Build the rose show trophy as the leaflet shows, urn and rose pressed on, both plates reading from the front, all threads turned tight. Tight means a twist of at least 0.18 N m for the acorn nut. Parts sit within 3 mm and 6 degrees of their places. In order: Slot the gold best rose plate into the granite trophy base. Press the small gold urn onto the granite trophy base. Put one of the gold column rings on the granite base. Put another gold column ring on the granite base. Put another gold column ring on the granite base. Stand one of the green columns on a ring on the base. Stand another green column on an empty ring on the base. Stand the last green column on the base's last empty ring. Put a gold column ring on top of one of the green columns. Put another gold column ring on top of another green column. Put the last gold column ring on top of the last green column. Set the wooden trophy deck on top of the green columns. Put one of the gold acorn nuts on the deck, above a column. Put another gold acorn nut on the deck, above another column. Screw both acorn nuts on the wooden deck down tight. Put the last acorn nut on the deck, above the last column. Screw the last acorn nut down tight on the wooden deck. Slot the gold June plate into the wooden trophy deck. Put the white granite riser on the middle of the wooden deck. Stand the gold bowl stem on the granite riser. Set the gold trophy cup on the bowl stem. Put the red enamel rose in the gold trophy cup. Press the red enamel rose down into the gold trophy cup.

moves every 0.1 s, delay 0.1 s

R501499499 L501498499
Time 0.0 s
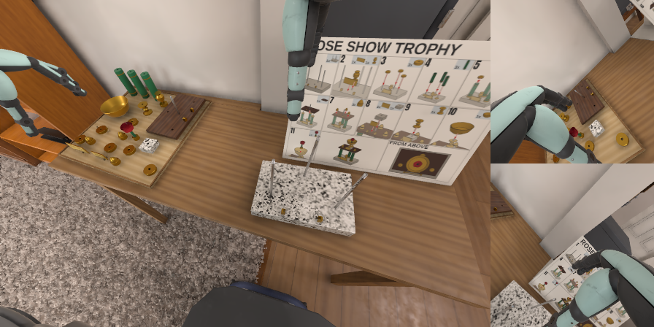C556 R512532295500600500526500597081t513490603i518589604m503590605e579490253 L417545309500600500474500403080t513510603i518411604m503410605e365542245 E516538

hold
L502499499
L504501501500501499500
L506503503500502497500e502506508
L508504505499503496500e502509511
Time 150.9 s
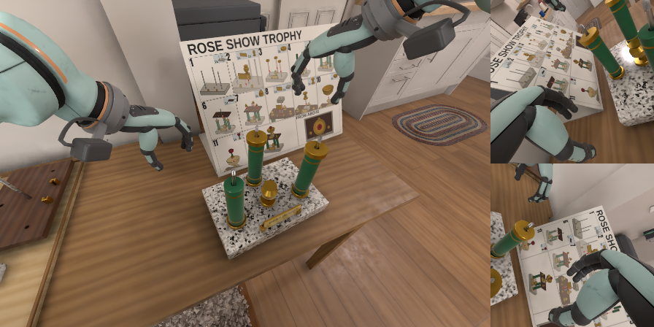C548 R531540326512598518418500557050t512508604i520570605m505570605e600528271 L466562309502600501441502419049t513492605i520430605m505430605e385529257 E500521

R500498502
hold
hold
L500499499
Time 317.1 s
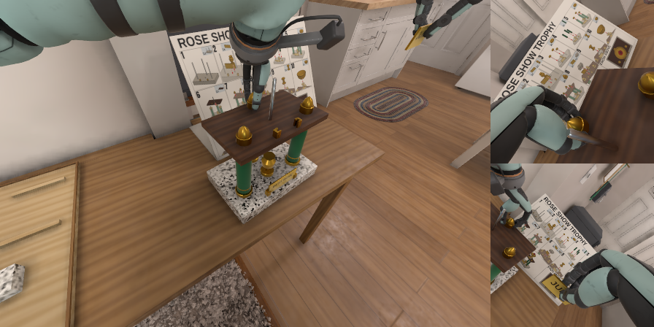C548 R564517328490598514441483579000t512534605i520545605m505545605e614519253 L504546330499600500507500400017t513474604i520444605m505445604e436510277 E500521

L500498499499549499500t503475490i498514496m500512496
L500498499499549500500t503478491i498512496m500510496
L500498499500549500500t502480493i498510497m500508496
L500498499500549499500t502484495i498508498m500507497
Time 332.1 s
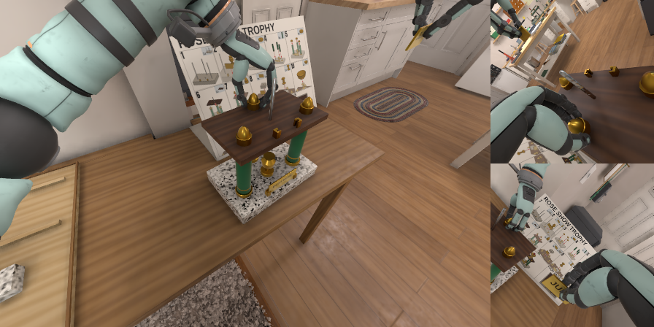C548 R564517328490598514441483579000t512534604i520545605m505546605e614519253 L504547330499600500402499482021t513478605i520444605m505444605e433533284 E500521

L499498498500447499500m500498500
L500498498500447499500i500501500
L500498498500447499500t501499499i500501500
L500498499500447500500t501499500
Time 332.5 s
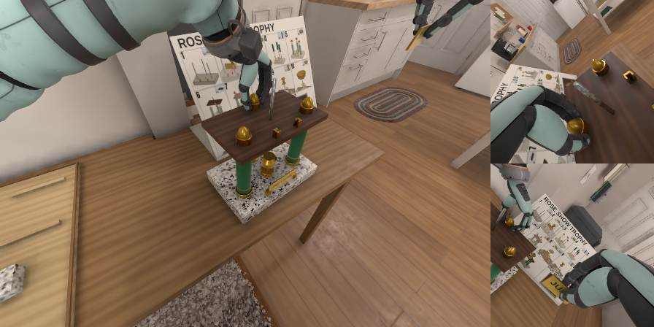C548 R564517328490598514441483579000t512534604i520545605m505546605e615519253 L504547330500600500446500416023t513479604i520444604m505442605e425524281 E500521

L500498499500447500500
L500498499500447500500
L499498498500447501500
L499497498500447501500
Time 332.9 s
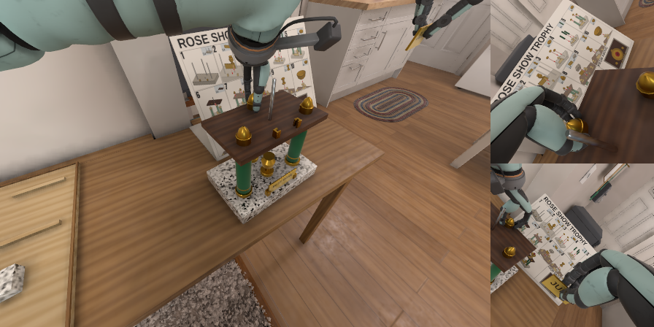C548 R564517328490598514441483579000t512534604i520545605m505546605e614519253 L504547330501600499524499403023t514479604i520444604m505442605e437510277 E500521

L499497499500448501500
L499497498501465501500
L500497498501487500500t500499499
hold
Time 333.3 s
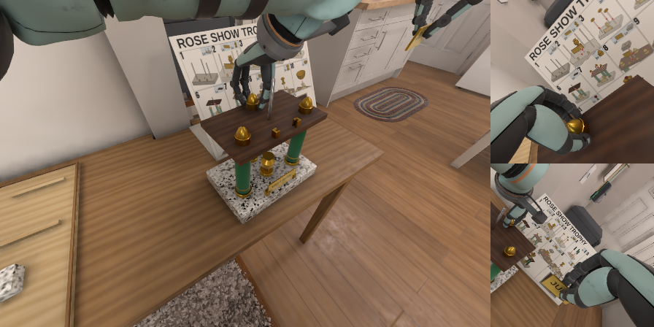C548 R564517328490598514441483579000t512534604i520545605m505546605e614519253 L503547330500600500576500435022t514478604i520444604m505442605e458503272 E500521

hold
L499499498500509501500t498501501i500499501m501502500
L499499498500521501500t499496499i499500500m500503499
L499499498499535500500t501482495i498508498m500509497
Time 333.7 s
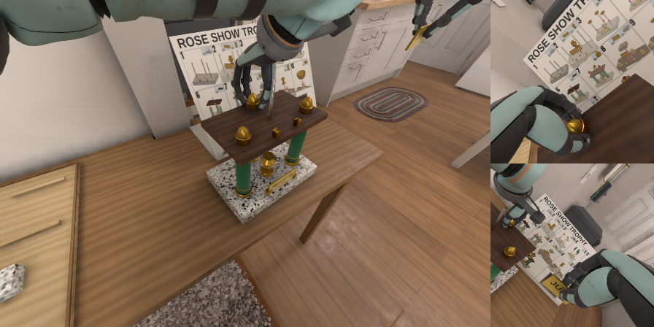C548 R564517328490598514441482579000t512534604i520545605m505546605e614519253 L503547330499600500569501427023t513479604i520443605m505443605e457503272 E500521

L498499498499547499500t503469487i498516495m499515493
L498498499500552499500t503468485i498517495m499517493
L499498499500553499500
L499498499500553499500t501471487i498514495m500514494
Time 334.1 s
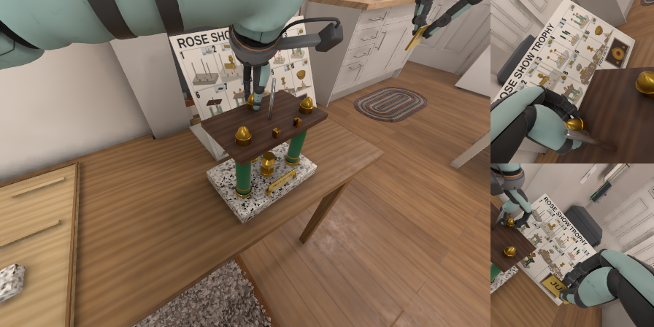C548 R564517328490598514441483579000t512534604i520545605m505546605e614519253 L504547330499600500504500400015t515474604i520446605m504446604e438509277 E500521

L498498499500553500500t500475490i498512496m501512495
L498498500500553500500t499480493i499509497m501509496
L499498500499553499500t498485495i499506498m501507497
L499498500499553499500t498489497i499504499m500505499
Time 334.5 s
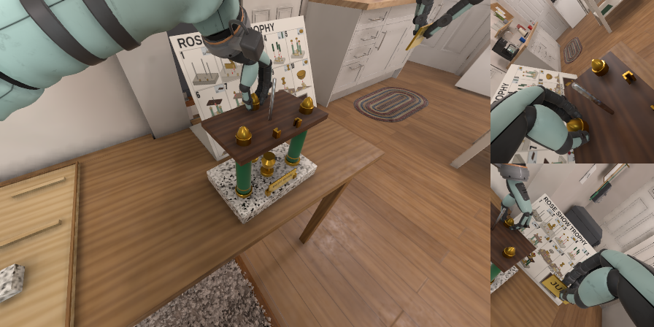C548 R564517328490598514441483579000t512534604i520545605m505546605e614519253 L504547330499600500430499428016t514475604i520447605m505446605e425524281 E500521

L499498500499553499500t498492498i499502499m500503499
L499498499499554499500t497494498i499501499
L500499499500550499500t497494498m500502498
L501499499500531499500t497493498i500503499m500504498
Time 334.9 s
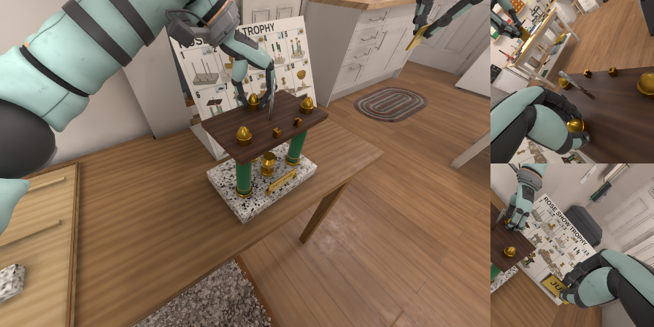C548 R564517328490598514441483579000t512534604i520545605m505546605e614519253 L503547330500600500400500501018t514476604i520445605m505445605e433533284 E500521

L500499498500511500500t497488496i500505499m500505498
Lt498480493i499508498m500508497
Lt499479493i499509498m500509497
L500498499499498500500t499484495i499506498m500507497
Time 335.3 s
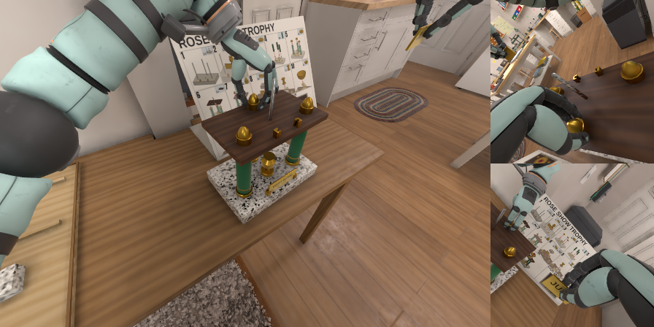C548 R564517328490598514441483579000t512534604i520545605m505546605e614519253 L503547330500600501402500519017t513476604i520446605m505445605e440532285 E500521

L501498499499490500500t500495499i500502500m500502500
L501499499500479500500t500501500i500499500m500499500
L500499499500464500500t500501500i500498500m500498500
L499498499499452500500t500501500i500498500
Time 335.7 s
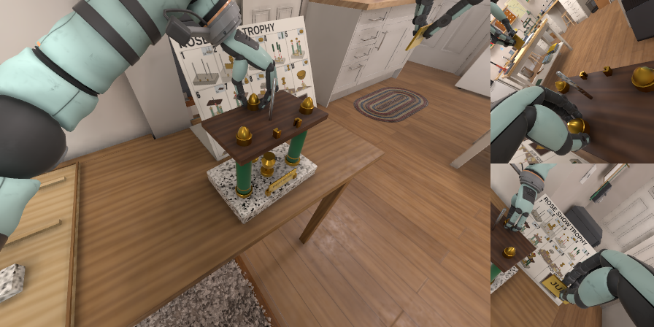C548 R564517328490598514441483579000t512534604i520545605m505546605e614519253 L504547330499600500400499495020t513478604i521445605m505444605e436533285 E500521

Rt501514494 L499498498500448499500
L500498498501448499500
L500498498500447499500t501499499
L500498498500447499500
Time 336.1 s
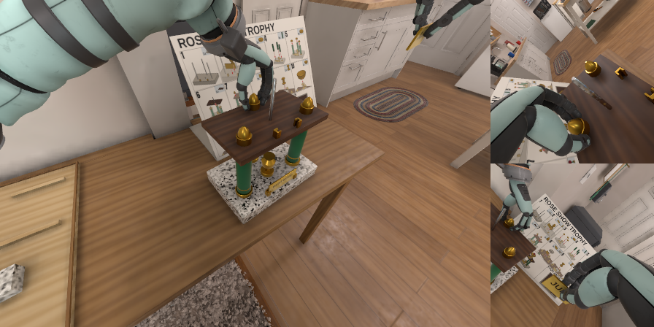C548 R564517328490598514441483579000t512534604i520545605m505546605e615519253 L504547330499600500434500425023t513479604i521444605m505443605e425526282 E500521

L499498499500447500500
L499498499500447500500
L500498499500447500500
L499498499500446501500
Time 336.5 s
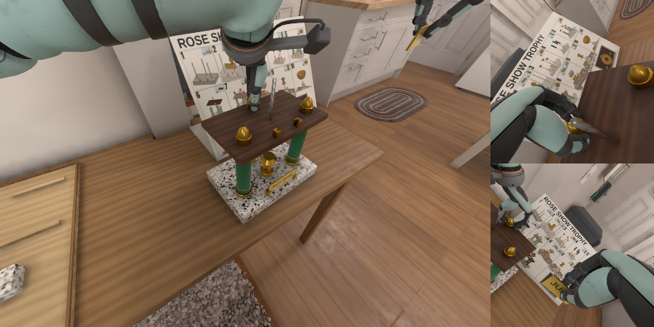C548 R564517328490598514441483579000t512534604i520545605m505546605e614519253 L504547330501600500509500400022t514479604i521444605m505443605e434512278 E500521

L499498498500446501500
L499497498500450501500
L500497498500470501500
L500497498500490501500
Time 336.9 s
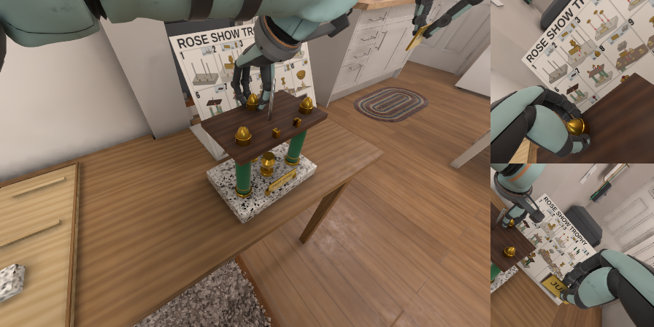C548 R564517328490598514441483579000t512534604i520545605m505546605e614519253 L503547331500600500575500434023t514479604i521444605m505443605e456503272 E500521

hold
hold
L500499498500512500500t499502501i499502501m500502501
L500499498500524499500t499495500i499502500m500502500
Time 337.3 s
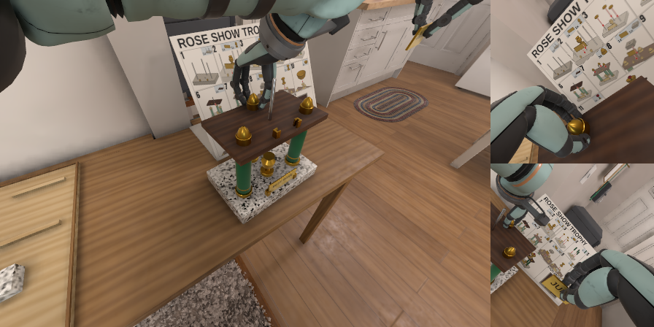C548 R564517328490598514441483579000t512534604i520545605m505546605e614519253 L503547330500600500576500435022t514479604i521444605m505443605e460503271 E500521

L498499498500537499500t501481495i498509498m500509497
L498499498500548500500t503469487i498515494m499515493
L499498499500552500500i498515494
L499498499500553499500t502474489i498515494m499514494
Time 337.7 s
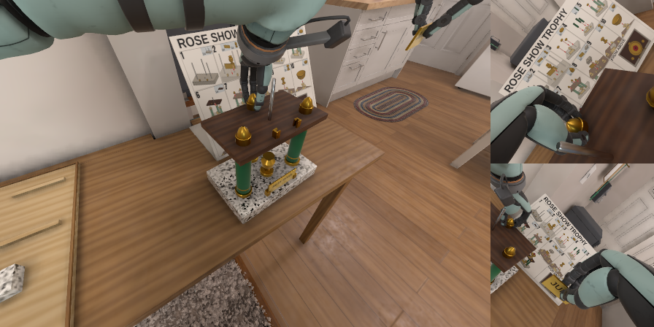C548 R564517328490598514441483579000t512534604i520545605m505546605e614519253 L504547330499600500523500403016t514475603i520446605m505445605e443506275 E500521

L498498499499553499500t501476491i498513496m500513495
L498498499499553499500t500479492i499512496m500511496
L499498499500553499500t500482494i499509498m500509497
L499498499500553499500t499486496i499507498m500507498
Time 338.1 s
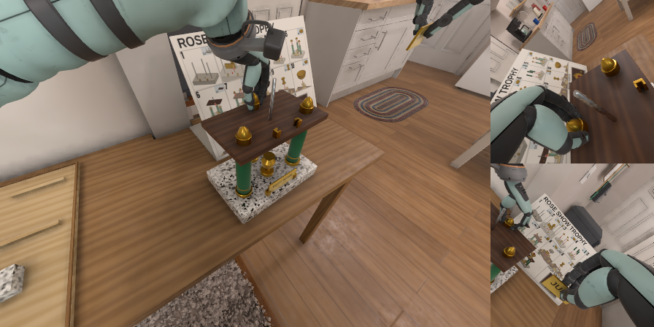C548 R564517328490598514441483579000t512534604i520545605m505546605e614519253 L504547330499600500445499416016t514475604i520447605m505446605e426521280 E500521

L499498500499553499500t499490497i499505499m501505498
L499498500499554500500t498493498i499504499m501504498
L499498500499554500500t498495498i500503499m500503499
Rt503514494 L500498499499550499500t497496499i500502499m500502499
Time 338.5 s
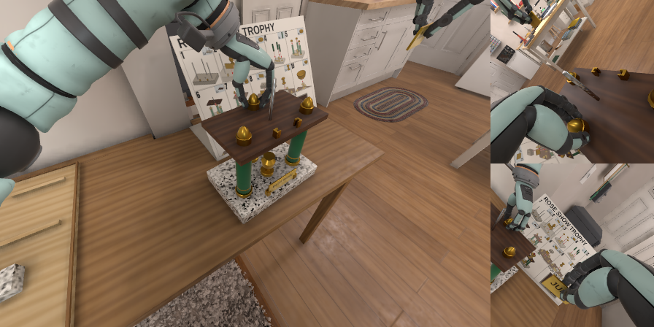C548 R564517328490598514441483579000t512534604i520545605m505546605e614519253 L503547330499600500401499483018t514476604i520446606m506445605e429532284 E500521

L500499498500531499500t497494499i499503499m500503499
L500499498t497490497i499505498m500504498
Lt498487496i499506498m500505498
hold
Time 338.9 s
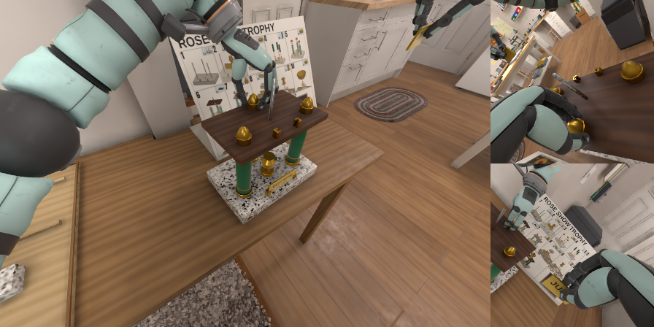C548 R564517328490598514441483579000t512534604i520545605m505546605e614519253 L503547330500600500402500520018t514477604i520446605m505445605e440532285 E500521

L500499499499499500500t499490498i499505499
L500499499499491500500t499497500i500501500m500502500
L500499499500481500500t500501500i500499500m500499500
L499499499500466500500t500501500i500498500m500498500
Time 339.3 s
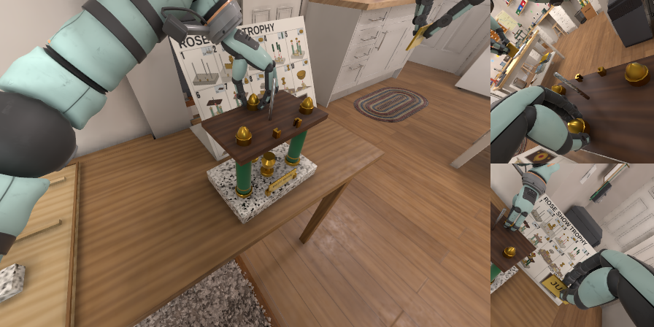C548 R564517328490598514441483579000t512534604i520545605m505546605e614519253 L504547330500600500401500511019t513478605i521446605m506445605e439532285 E500521

L499499499499453500500t501501500i500498500m500498500
L499499498500448499500t501501500m500498500
L500498497500447499500i500499500
L500498498500447499500
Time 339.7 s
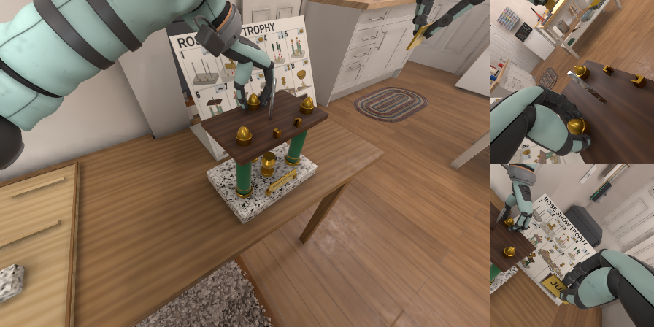C548 R564517328490598514441483579000t512534604i520545605m505546605e615519253 L504547330499600500418499443024t514480605i521444605m506443605e426530283 E500521

L500498499500447500500i500499500
L499498499500447500500t499500500i499499500e522464492
L499498499500447500500i499499500m500499500
L499497498500447500500
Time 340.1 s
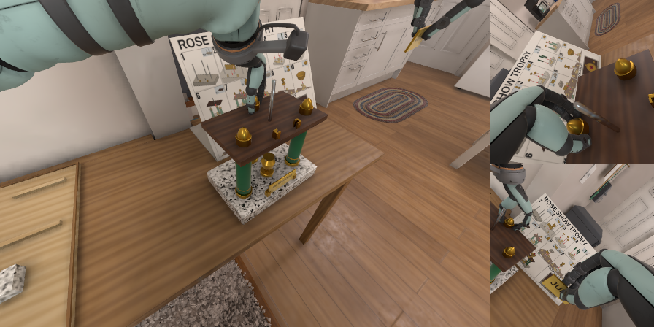C548 R564518329490598514441483579000t512534604i520545605m505546605e614520253 L504548331500600499485499401025t513480605i520443605m506442605e429516279 E500521

L499498498500447501500i500499500
L499498499500447501500
L500498498501451501500
L500497498501470501500
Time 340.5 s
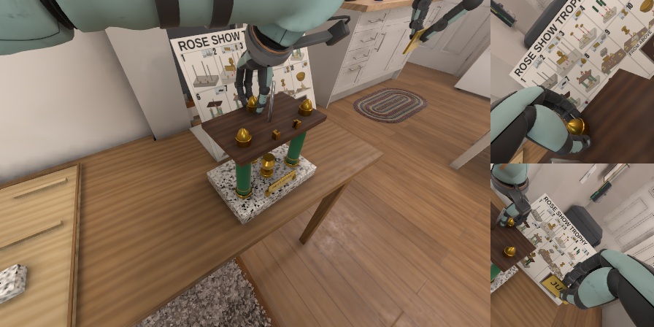C548 R564518329490598514441483579000t512534604i520545605m505546605e614520253 L503548331501600500561499421026t513480605i520442605m506441605e449504274 E500521

hold
L499498498500498500500
hold
hold
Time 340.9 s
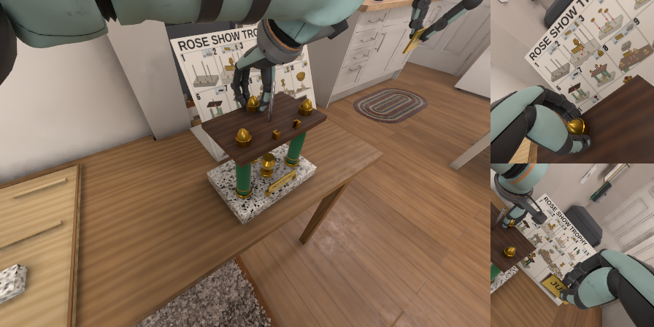C548 R564518329490598514441483579000t512534604i520545605m505546605e614520253 L503548331500600501575500433026t513480605i520442605m506441605e458503272 E500521

L499499498500509500500t500496500i500502500m500503500
L499499498500520500500t500495499i500501500m500502500
L498499498499534500500t501484496i499507499m499507498
L498499498499546500500t499500500i500503500m500501500
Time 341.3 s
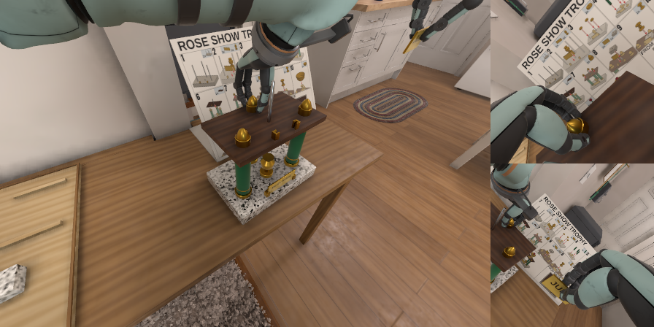C548 R564518329490598514441482579000t512534604i520545605m505546605e614520253 L503548331500600500558500419021t513477604i520443605m506443605e453503273 E500521

L498498499500551500500t500490497i500504499m500505498
L499498499500552499500t500480493i499509497m500510496
L499498499500552499500t501474490i498511496m499512495
L499498499500552499500t501477491
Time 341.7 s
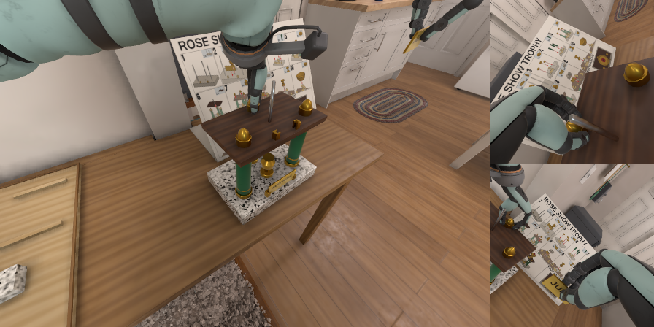C548 R564518329490598514441483579000t512534604i520545605m505546605e614520253 L504548330499600500484500401017t514475604i520446605m505445605e433512278 E500521

L499498500500552499500
L498498500499552499500t500480492i499508497m500510496
L499498500499551499500t499481493i500507498m501509497
L499498500500552499500t498483494m501508497
